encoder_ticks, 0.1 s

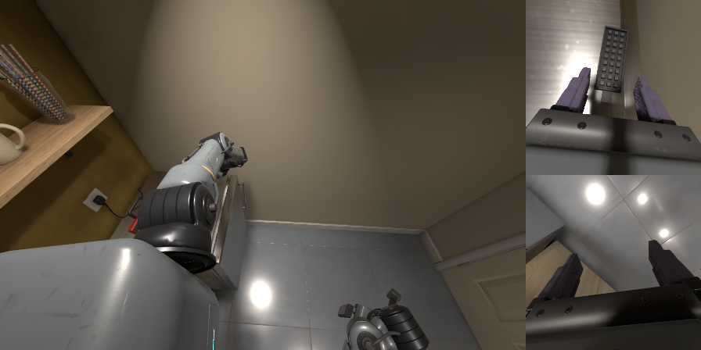R joints 23 -9 -43 85 35 -110 140, 461 43 172, 0 4 -100, 76 -64 -3, 94. L joints 8 74 -78 41 -59 1 45, -64 809 56, -67 23 -71, 32 95 0, 62. Torso joints 599. Base. Head 83 50. Camera 169 77 879, 8 64 -76, 99 -12 0
2313,1949,1557,3017,2451,794,3638,94,2137,2886,1166,2512,1382,2054,2565,62,599,0,0,2048,2994,2612

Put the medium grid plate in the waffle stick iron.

2313,1949,1557,3017,2451,795,3638,94,2099,2856,1157,2451,1424,2093,2550,62,599,0,0,2048,2994,2612
